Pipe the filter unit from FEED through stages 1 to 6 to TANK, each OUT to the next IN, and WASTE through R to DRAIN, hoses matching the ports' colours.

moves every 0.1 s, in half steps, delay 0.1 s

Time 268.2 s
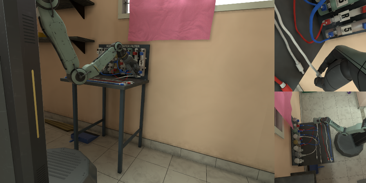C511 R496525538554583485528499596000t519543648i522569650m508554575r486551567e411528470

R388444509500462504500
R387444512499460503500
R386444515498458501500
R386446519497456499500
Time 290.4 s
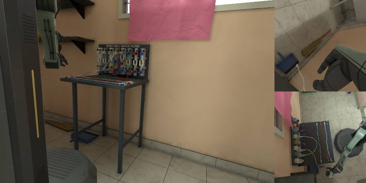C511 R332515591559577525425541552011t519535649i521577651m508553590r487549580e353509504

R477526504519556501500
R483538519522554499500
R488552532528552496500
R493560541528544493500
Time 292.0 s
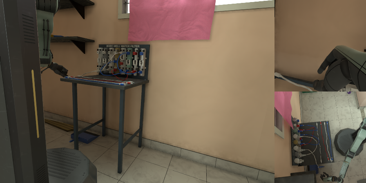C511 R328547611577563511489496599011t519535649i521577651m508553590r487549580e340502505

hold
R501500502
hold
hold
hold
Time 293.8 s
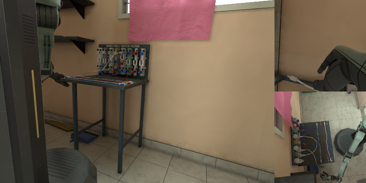C511 R328570611577563511489496599011t519535649i521577651m508553590r487549580e340523506

R500536500e498538501
R500528500e500538500
R500512500e500528500
hold
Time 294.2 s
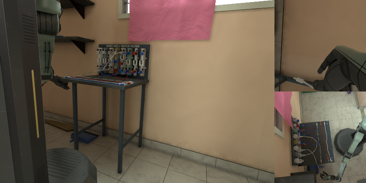C511 R328576611577563511489496599011t519535649i521577651m508553590r487549580e340530506

hold
hold
hold
R509514499502496499500
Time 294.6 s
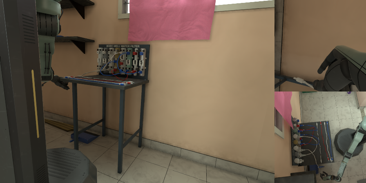C511 R328576611577563511489496599011t519535649i521577651m508553590r487549580e340530506

R519530501503492498500
R528544500503490498500
R531550501504488500500
R533554497504486500500
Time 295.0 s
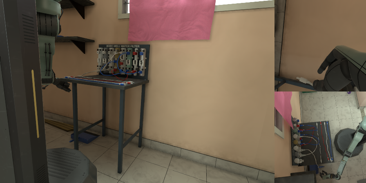C511 R333584612577561518482494598011t519535649i521577651m508553590r487549580e346537501

R532552500506486499500
R530542504504490500500
R526532506502494499500
R524522505
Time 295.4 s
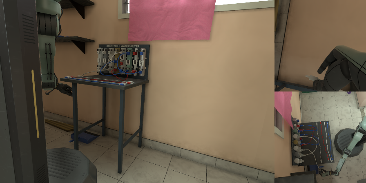C511 R340593613576560526474491596011t519535649i521577651m508553590r487549580e352542497

R521518504
R512508505
hold
hold
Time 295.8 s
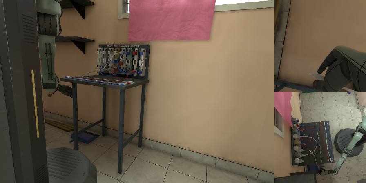C511 R343596614576560526474491596011t519535649i521577651m508553590r487549580e353543497

hold
hold
hold
R499500498
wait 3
R499500498511500496500t500504500i500495500
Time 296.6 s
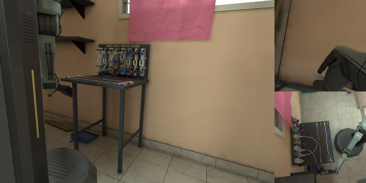C511 R342596613576560526474491596011t519535649i521577651m508553590r487549580e353543497

R499502494521500492500t500505500i501493500
R499504494516500495500t500505500i501493500
Rt500505500i501493500
R500500500502500499500t500504500i501493500
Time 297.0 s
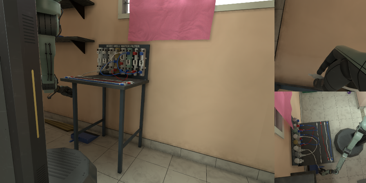C511 R342596613577555532474482595003t519539649i521570651m508553590r487549580e353544495

Rt500506498i501492497m500500499r500500499
Rt501513496i502486494m500500496r500500496
Rt502520493i503481491
Rm500500496r500500496
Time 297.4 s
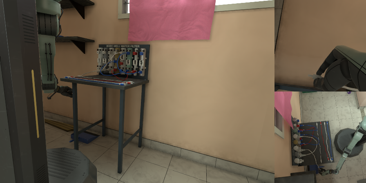C511 R342596613578554532473482595001t519540649i522567650m508553587r487549577e353544495

Rt503520493m500500496r500500497
Ri503481493m500500496r500500497
Rm500500496r500500497
Rt502514496i503485495m500500498
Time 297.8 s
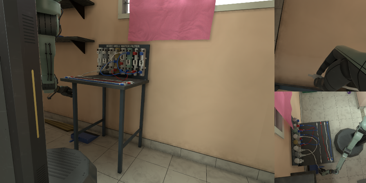C511 R342596613578554532473482595000t519541648i522568650m508553582r487549573e353544495

Rt501505499i501495498m500500501r500500501
Rt500499500i500500499m500500502
Ri499501500m500500502
Rt500499500
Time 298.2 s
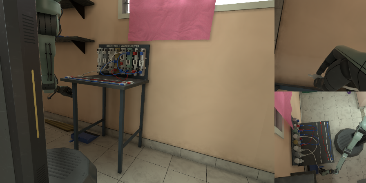C511 R342596613578554532473482595003t519539649i522569650m508553582r487549574e353544495

Ri500501500
Rt500497499i500502499
Rt500494499i499508499m500500502r500500502
Rt501495500m500500503r500500504
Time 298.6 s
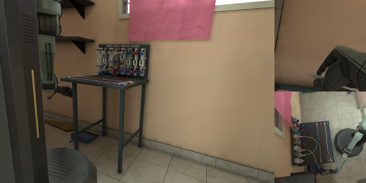C511 R342596613578554532473482595006t519537648i521571650m508553583r487549574e353544495

Rt500498500i499505500r500500504
Rt501502501m500500503r500500503
Rr500500502
Rt500502500m500500502
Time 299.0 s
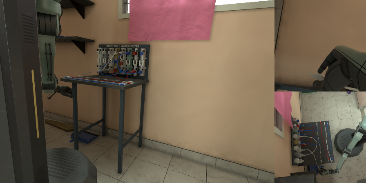C511 R342596613578554532473482595011t519535649i521577650m508553587r487549578e353544495

R504500502m500500502
R506500503
R505500501
hold
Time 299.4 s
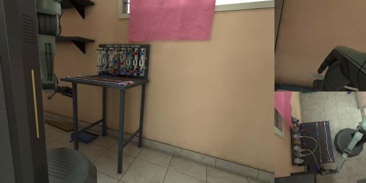C511 R343596613578554532473482595010t519536648i521577650m508553589r487549579e353544495

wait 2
Rt500503500i500499500
Rt500504500i500497500
Rt500504500
Rt500504500i500497500
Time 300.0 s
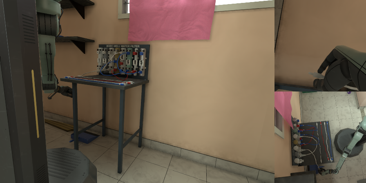C511 R343596613578554532473482595005t520539648i521575650m508553589r487549579e353544495

Rt500504500i500497500
Ri500497500
Rt500504500i501496500
Rt500503499i500497499
Rt501510497i502491497m500500497r500500498
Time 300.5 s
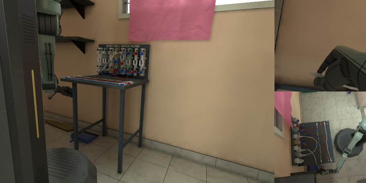C511 R343596613578554532473482595001t520543649i521572650m508553589r487549579e353544495

Rt502516494i503484494m500500496r500500496
Rt502517494i503484494
Rt501517494i502483494m500500496r500500497
Rm500500496r500500497
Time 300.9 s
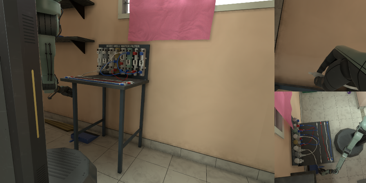C511 R343596613578554532473482595000t520545648i522571649m508553585r487549576e353544495

Rt502516494m500500496r500500497
Rm500500496r500501497
Rt501508497i501492497m500500499r500500499
Rt499500500i500499500m500500502r500500502
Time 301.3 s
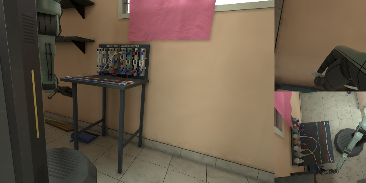C511 R343596613578554532473482595000t520545648i521571649m508553580r487549572e353544495

Rt500499500i500501500
hold
Rt501500500i500501500
Rt500499500
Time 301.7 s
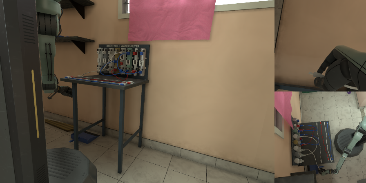C511 R343596613578554532473482595001t519542648i521573650m508553583r487549574e353544495

Rt500497500i499503500
Rt500497500
Rt500497500m500500501r500500501
Rt500496500i500501500m500499504r500499503
